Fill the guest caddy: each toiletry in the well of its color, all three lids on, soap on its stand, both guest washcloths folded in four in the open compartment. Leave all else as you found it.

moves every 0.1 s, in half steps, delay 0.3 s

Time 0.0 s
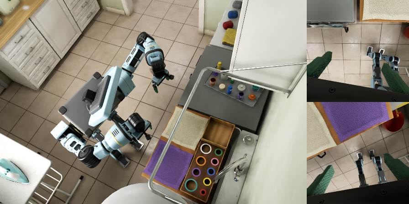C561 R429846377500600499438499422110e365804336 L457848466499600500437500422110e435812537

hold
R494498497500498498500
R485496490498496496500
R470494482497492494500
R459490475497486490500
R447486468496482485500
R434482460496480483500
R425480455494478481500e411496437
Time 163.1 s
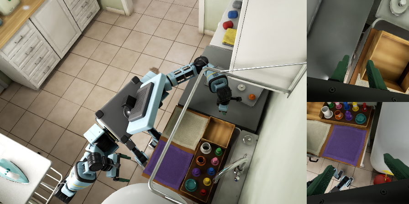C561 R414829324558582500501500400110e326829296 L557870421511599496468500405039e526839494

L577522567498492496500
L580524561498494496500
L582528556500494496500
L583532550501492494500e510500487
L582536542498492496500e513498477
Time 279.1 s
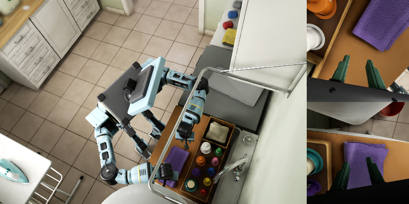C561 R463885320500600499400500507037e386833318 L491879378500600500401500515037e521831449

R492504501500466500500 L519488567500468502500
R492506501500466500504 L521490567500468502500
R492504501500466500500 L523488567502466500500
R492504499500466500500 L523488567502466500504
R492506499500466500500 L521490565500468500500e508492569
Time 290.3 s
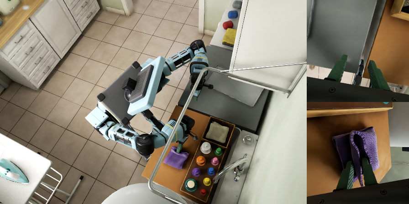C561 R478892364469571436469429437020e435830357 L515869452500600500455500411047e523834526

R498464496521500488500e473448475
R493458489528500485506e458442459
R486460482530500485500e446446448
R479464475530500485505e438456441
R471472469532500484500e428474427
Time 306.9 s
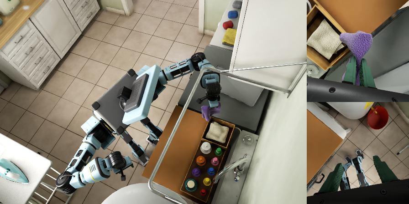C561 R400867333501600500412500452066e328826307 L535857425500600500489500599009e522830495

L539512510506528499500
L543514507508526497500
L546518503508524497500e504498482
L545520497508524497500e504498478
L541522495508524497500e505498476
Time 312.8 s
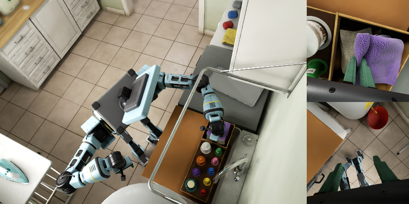C561 R400867333500600500412500452066e328826307 L539885385506599513544486589009e522833454

L497500494
L498500498
hold
hold
hold
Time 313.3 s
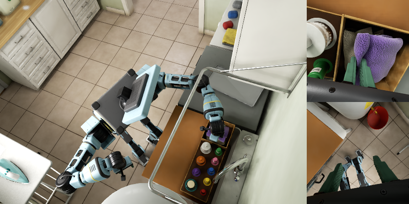C561 R400867333500600500412500452066e328826307 L539885383504599510545489589009e522833454

L500502500500500500510
L502504500500500500517
L500502500498500502500
L500496500496500502503
L500486498496500502500
L498478498496500502500
L498468500496500502500
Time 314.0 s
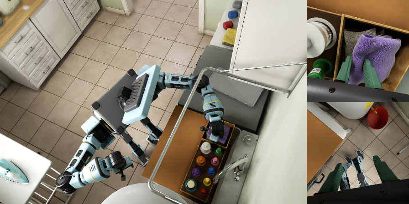C561 R399867333500600500412500452066e328826307 L539885383505599510545489589026e522834454

L500462502496500504512
L502462504496498504500
L503466510496494502518
L506462517496492502500
L506458521496492502517e502480520
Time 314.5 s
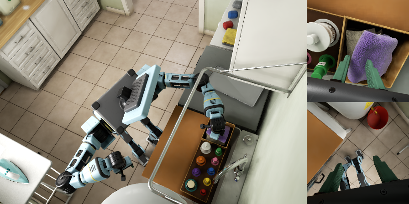C561 R400867333501600500412500452066e328826307 L539878383502600505545494589040e523831456

L506460521496492502500e499476524
L506466519498494502506e500486516
L504478515500496502500e501496510
L503482508498498502500e499490510
L502494504e499496506
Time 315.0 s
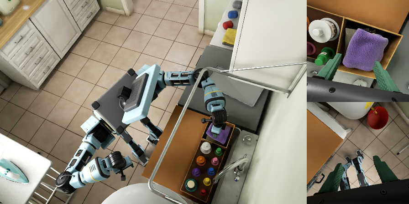C561 R400867333501600500412501452066e328826307 L540869387501600501540498592071e523827461

hold
hold
hold
L500500500
hold
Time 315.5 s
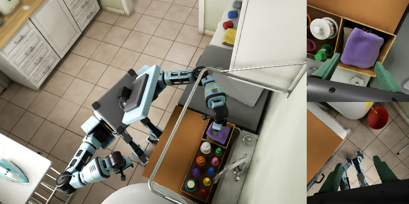C561 R400867333501600500412501452066e328826307 L540864390499600500537500593077e523825463

L500500502500496500500
L500500502500492500500
L500500504500488500503
L501500506500484500500
L501498510500478500503
L501498512500472500500
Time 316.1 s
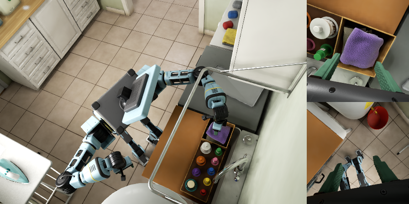C561 R400867333500600500412500452066e328826307 L540864390499600500534500594077e523826463

L501500512500468500503
L500500514500466500500
L500500514500466500503
L500500514500466500500
L500500514500466500503e500496514
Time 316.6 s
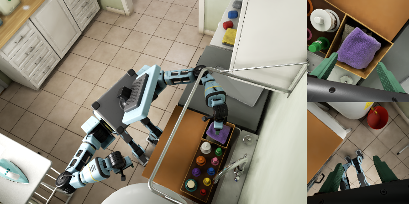C561 R400867333500600500412500452066e328826307 L541864393500600500512500599086e523826466

L500500514500466500500e498490516
L500500514500466500503e500498516
L500500514500466500500e500498514
L502502514500466500504
L500500514500466500500
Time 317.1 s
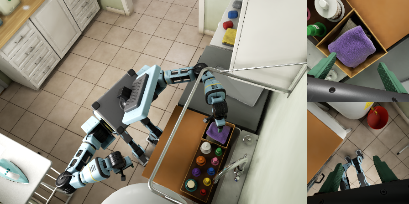C561 R400867333500600500412501452066e328826307 L541864397500600500480500598092e523825470

L500500514500466500503
L500500514500466500500
L500500514500466500503
L500500514500466502500
L500500514500466502503
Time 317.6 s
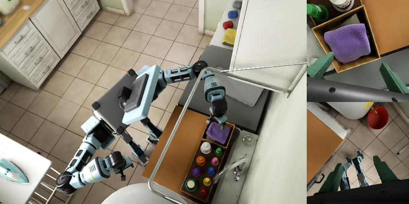C561 R400867333500600500412500452066e328826307 L541864401500600500449500586102e524825474

L501500512500468500500
L501500512500472500500
L501500510500476500500e499496510
L501500508500482500500e497490510
L500500504500488500500e497492506
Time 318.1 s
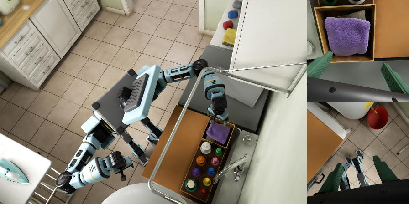C561 R400867333500600500412500452066e328826307 L541864404499600500424500565108e524826478

L500500502500492500500
hold
hold
hold
L498500500500496500500
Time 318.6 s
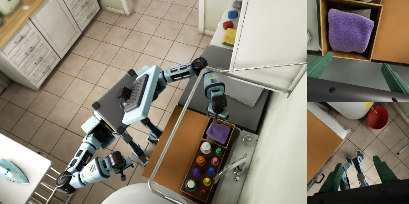C561 R399867333500600500412500452066e328827307 L541864406500600500415500552108e523824480

L498502500500492500500
L496502500500486500500
L496502500500480500500
L494502497500474500500
L492504497500470500500
L492506497500468500500
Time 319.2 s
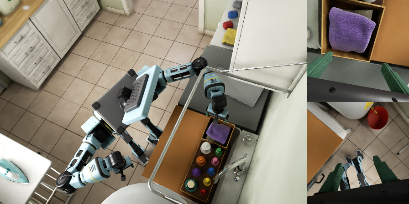C561 R400867333500600500412500452066e328826307 L541864406500600500412500547108e523824480

L492504497500468500500
L492504497500466502500
L491504495500466502500
L492506497500466500500
L492504497500466500500
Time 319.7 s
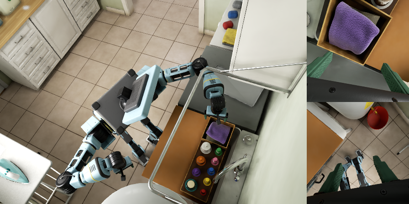C561 R400867333500600500412500452066e328826307 L539865406500600500402500520108e523825480

L492504497500466500500e498492502
L490504497500466500500
L492504497500466500500
L492506497500466500500
L492506497500466500500
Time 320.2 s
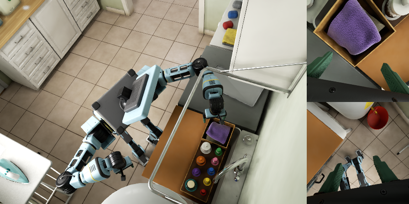C561 R400867333500600500412500452066e328826307 L536866405499600500401499487108e523824479

L492504497500466500500
L492504497500466500500
L490504497500466500500
L490504497500466500500
L492504497500466500500e498492500
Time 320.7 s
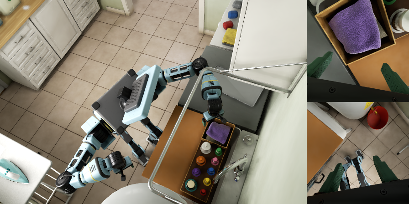C561 R400867333500600500412500452066e328826307 L535868404500600500409500459108e523824479

L492506497500466502500e498492500
L492504497498466502500
L492504497500466500500
L492504497500470500500
L494504497500474500500
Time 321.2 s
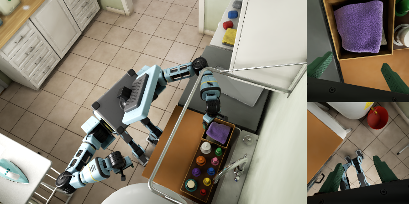C561 R400867333501600500412500452066e328826307 L532869403499600500429500429108e523823479

L496504498500478500500
L496502500500486500500
L496502500500490500500
hold
hold
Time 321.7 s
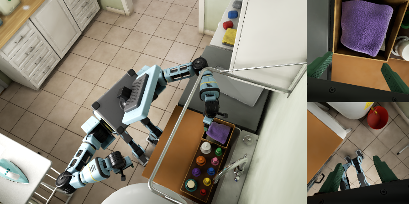C561 R400867333500600500412500452066e328826307 L530870402499600500451500413108e523823479

hold
L502500498500504500500
L502500498500508500500
L502500496500514500500
L504500496500520500495
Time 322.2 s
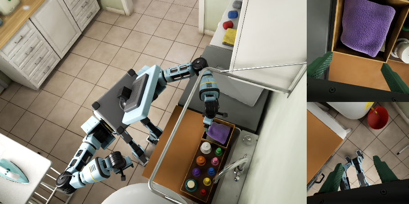C561 R400867333500600500412500452066e328826307 L530870402500600500455500410108e523823479

L507500495500526500500
L507502493500530500495e499494492
L507502493500532500500e499494492
L509500493500532500496
L509502493500532500500
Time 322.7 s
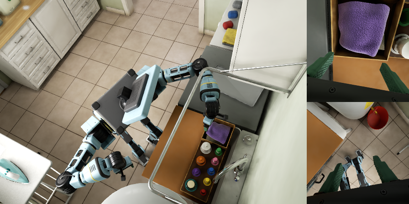C561 R400867333500600500412500452066e328826307 L531870401499600500442499419103e523824478

L509500493500534500496
L507500491500534498500
L507502491500534498495
L509502493500534500500
L509502493500532500496
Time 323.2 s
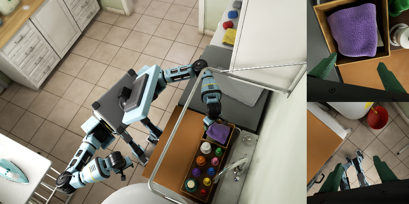C561 R400867333500600500412500452066e328826307 L533871399499600500420499440090e523824475

L509500493500532500500
L507500493500534500495
L507502491500534500500e499498492
L507502493500534500496
L507502493500534500500
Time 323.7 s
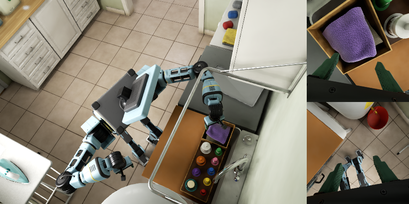C561 R400867333500600500412500452066e328826307 L535871397499600500405499469081e524825473

L507504493500532500496
L507504495500532500500
L507504495500532498500
L507506493500528498500
L509508493500524500496
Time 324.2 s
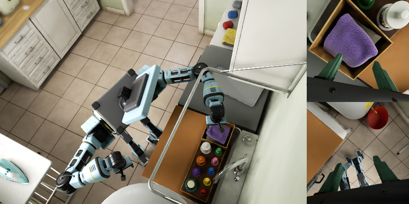C561 R400867333500600500412500452066e328826307 L537872395499600500400499501068e524826470

L511512491500522500500
L511516491500522500500
L511520491500522500500e499502494
L509520493500520500497
L507516495500516500500
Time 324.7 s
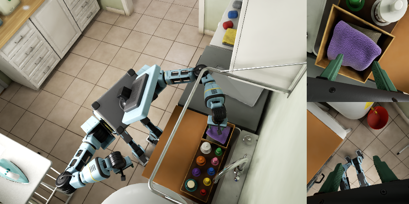C561 R400867333500600500412500452066e328826307 L540874393500600500404500527064e524828468

L504514496500514500500
L504516498
L502516498500504500500
L500516498
L500516498
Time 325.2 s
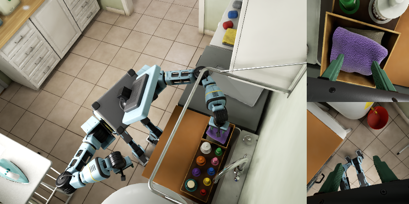C561 R400867333501600500412501452066e328826307 L542878391499600500410499543061e524829466

L500518500
L500518500
L500518500
L500516500
L500518500
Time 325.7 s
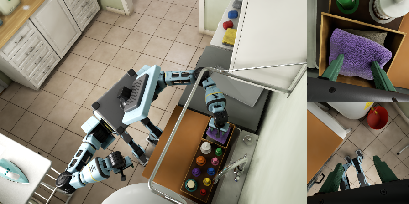C561 R400867333501600500412500452066e328826307 L542883391499600500411499545061e524832466

L502518500
L502518500
L502520500
L500522500
L500520502
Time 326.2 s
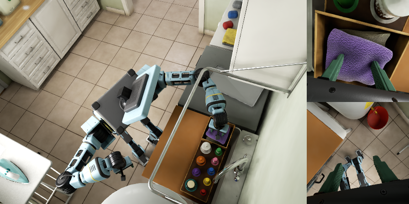C561 R399867333501600500412500452066e328826307 L542888391499600500411499545061e525834466

L502516502
hold
hold
hold
L502500502
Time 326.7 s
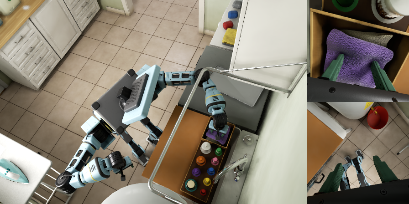C561 R399867333501600500412501452066e328826307 L542890391499600500411499545060e525835466

L502486502
L500472502e498484500
L500458502500500500509e496474504
L501448510500502498500
L498446522500504500529
L498442538498506500500
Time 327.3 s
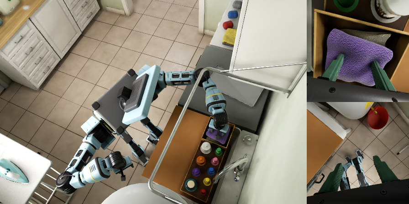C561 R399867333500600500412500452066e328826307 L542888391499600500411499545061e525834466

L498442550500508500540
L496448550500508500538
L495456540500506500530
L499468530502506500500
L500478520
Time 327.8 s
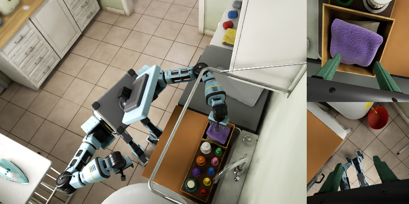C561 R400867333501600500412501452066e328826307 L542872399500600500413500549080e524828473

L499490510
L500496504
hold
hold
L500502496500496500500
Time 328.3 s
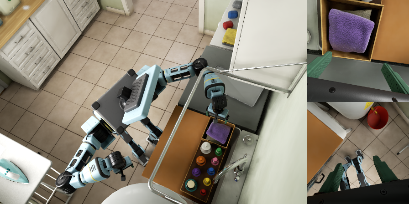C561 R400867333501600500412501452066e328826307 L541864406500600500415500552110e524826479

L501502494500492500495
L501502494500486500500e499492494
L499504492500482500494
L499504488500476500500
L500506486500472498494
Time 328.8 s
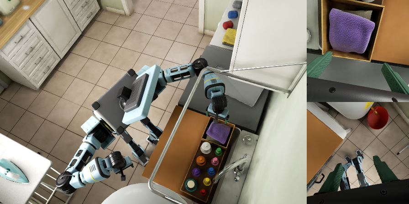C561 R400867333500600500412500452066e328826307 L541864406500600500413500550106e524825479

L500506486500470498500
L500506486500468498494
L500504486500466498500
L500504484500466500494
L500506484498468500500e497490488
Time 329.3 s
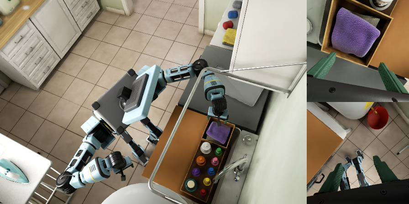C561 R400867333500600500412500452066e328826307 L541865403501600501404500528094e523825476

L500506484498468498494e497490488
L498504486500466498500
L498506484500466500494
L500506484500468498500
L500506484500468498495
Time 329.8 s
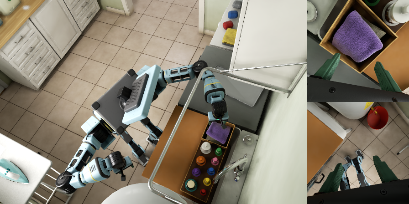C561 R400867333500600500412500452066e328826307 L541867399501600501400501500076e523823473

L500504486500466498500
L500504486500466500494
L500506486500468500500
L500506484500468498494
L500506486500466498500e496492485
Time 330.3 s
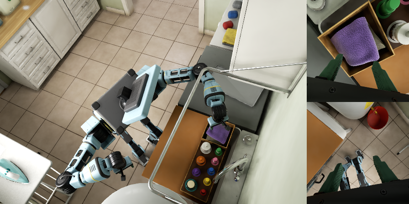C561 R400867333500600500412500452066e328826307 L541868395503600502405503468065e523823468

L500506486500468498495
L499506488500470498500
L499508488500472500500
L499510488500476500500
L499510488500480498497
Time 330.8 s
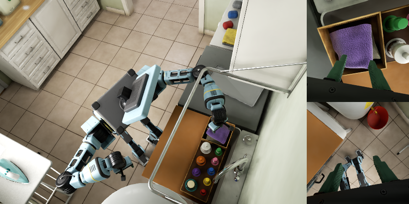C561 R400867333500600500412500452066e328826307 L541870390503600503422504438048e522822463

L499514488502482498500
L498518486502482498500
L498520486502482498500
L499520488502484498500
L499520488502484498500
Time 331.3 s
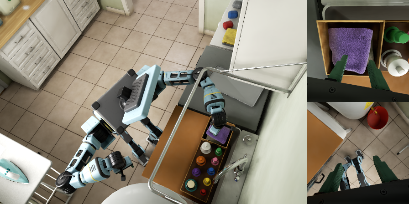C561 R400867333501600500412500452066e328826307 L540872387503600505438506422045e522823459

L499520488502484498500
L499518492502486498500
L501512494502490498500
L500506496
hold
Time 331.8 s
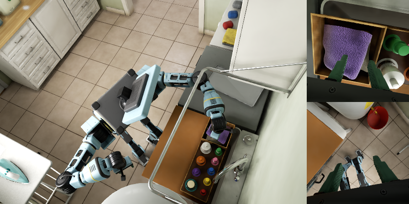C561 R400867333500600500412500452066e328826307 L540877384504600508450508414045e521826454

hold
hold
L502510504
L503520506e503504506
L503528506e503506506
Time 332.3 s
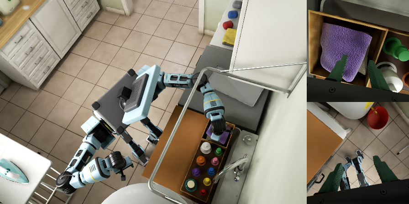C561 R400867333500600500412500452066e328826307 L540880382504599509455510411045e521826453

L500530502e502506502
L500530500e502512500
L500522498500500500496
L500516500
L502512502500500500494
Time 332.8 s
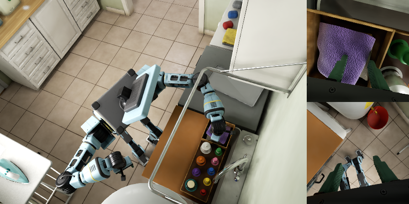C561 R400867333500600500412500452066e328826307 L541886384504599509455510411045e521828454

L502512504500500500496
L502512504502500498494
L504510504
L502510504504500498496
L501510506506500499500
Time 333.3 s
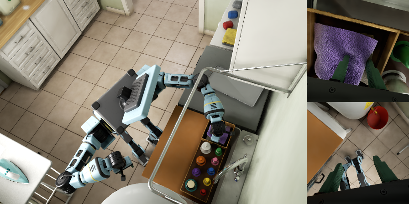C561 R399867333501600500412501452066e328826307 L541890384504599510456510411033e522830454

L502508504506500499494
L503508506506500497500
L503508506506500497495
L503506508506500497500
L503506506506500497500
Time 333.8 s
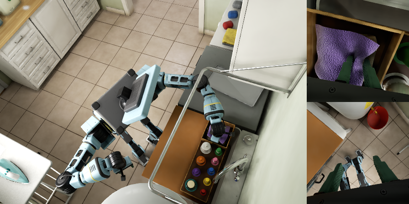C561 R399867333501600500412501452066e328826307 L541891385507599514456515412024e521830453

L504506504
hold
hold
L502506504500498500494
hold
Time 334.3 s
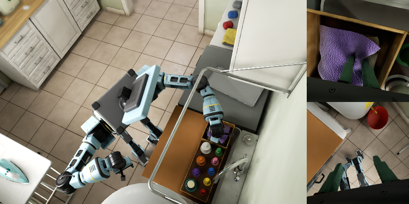C561 R399867333501600500412501452066e328826307 L542891386509598518456520413019e521830451

L502506502502500500495
hold
L502506502500500500496
hold
hold
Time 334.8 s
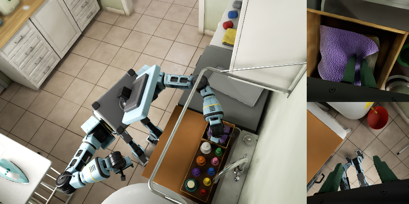C561 R399867333501600500412501452066e328826307 L542891386509598518456520412013e521830451

hold
L502504502502500502497
L502504502502500502497
L502506502500498500497
L502500504500498500497
L503488506498500500497
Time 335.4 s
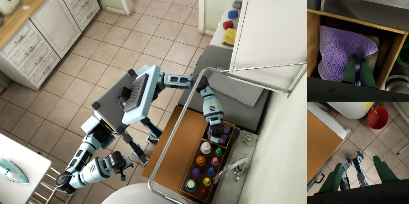C561 R399867333501600500412501452066e328826307 L542891386509598518456520413011e521830451

L505476509498500502497
L505466509498500502497
L505460509496500502497
L505460511496500504497e500480520
L506460515494500503497e501480524
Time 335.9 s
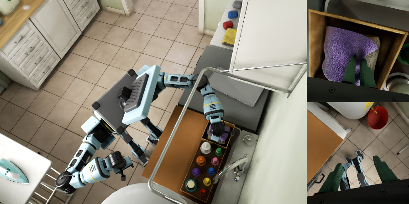C561 R400867333500600500412500452066e328826307 L542887387508598517456519412011e521829452

L510454519492500503497e503480530
L510452521491500505500
L510450521489500507500
L508450519489500505500
L506444517491500505500
